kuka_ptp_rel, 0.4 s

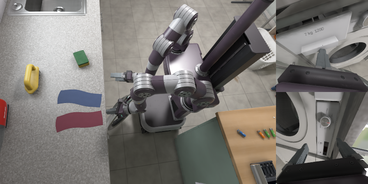R joints -40 23 90 63 55 -74 69, 461 -86 795, 94 -25 -24, 30 24 93, 94. L joints -7 54 34 104 0 -73 155, 521 136 751, 87 -10 -48, -30 -88 -37, 0. Torso joints 642. Camera 480 444 1717, -16 -40 -90, -98 14 11

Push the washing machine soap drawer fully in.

R: PTP_REL {A1 1.04, A2 17.33, A3 -7.08, A4 -3.79, A5 -12.25, A6 -14.25, A7 9.66}
L: PTP_REL {A1 0.27, A2 3.39, A3 -1.44, A4 -5.73, A5 0.20, A6 -0.46, A7 -0.18}
SET_torso({t1 -1.7})
